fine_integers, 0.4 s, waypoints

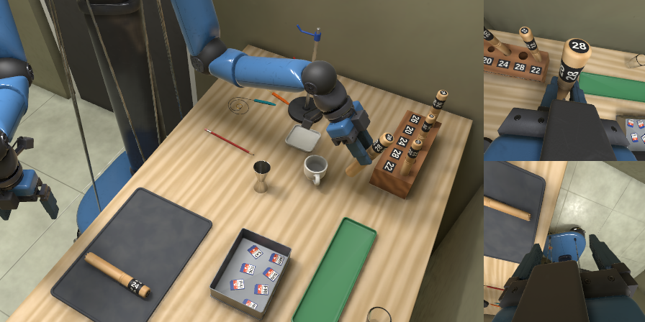R 522 -102 949, 0 0 -100, 0 -100 0, 94. L 403 657 978, 34 56 -76, 85 -53 -2, 27. Base. Camera 1070 348 1793, -63 2 -78, 3 100 0
52216,-10220,94856,-31412,1,6,9400,40337,65696,97849,-23270,-12782,-8531,2668,0,0,0

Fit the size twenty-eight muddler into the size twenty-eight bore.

52212,-10219,94857,-31417,1,2,9400,33084,79735,98297,-20190,-12257,-11471,0,-11,-10,-5
